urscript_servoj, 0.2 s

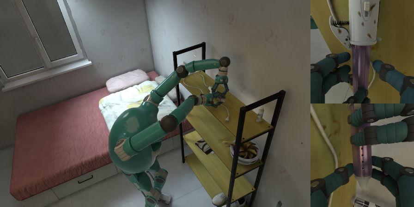R joints 141 15 -95 78 55 -39 79, 513 319 1217, 69 64 -35, 15 34 93, 20, tips 0 -19 145, 12 19 146, -12 19 146. L joints -38 147 52 47 -31 106 34, 489 369 1210, -5 -34 -94, 86 47 -22, 35, tips 0 25 145, 12 -27 147, -12 -27 147. Torso joints 460. Camera 654 -923 2219, -36 69 -63, 92 36 -13
servoj([2.4654, 0.2615, -1.6562, 1.3669, 0.9558, -0.6810, 1.3872]) # right
rq_move(214) # right
set_thumb([0.000, -0.019, 0.145]) # right
set_index([0.012, 0.019, 0.146]) # right
set_middle([-0.012, 0.019, 0.146]) # right
servoj([-0.6588, 2.5620, 0.9073, 0.8128, -0.5376, 1.8421, 0.5864]) # left
rq_move(184) # left
set_thumb([0.000, 0.025, 0.145]) # left
set_index([0.012, -0.027, 0.147]) # left
set_middle([-0.012, -0.027, 0.147]) # left
set_torso([0.460])

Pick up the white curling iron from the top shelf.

servoj([2.4655, 0.2653, -1.6560, 1.3705, 0.9554, -0.6813, 1.3871]) # right
rq_move(244) # right
set_thumb([0.000, 0.006, 0.134]) # right
set_index([0.012, 0.000, 0.139]) # right
set_middle([-0.012, 0.001, 0.140]) # right
servoj([-0.6158, 2.5352, 0.9006, 0.8607, -0.5616, 1.8116, 0.6054]) # left
rq_move(162) # left
set_thumb([0.000, 0.032, 0.145]) # left
set_index([0.012, -0.031, 0.147]) # left
set_middle([-0.012, -0.031, 0.146]) # left
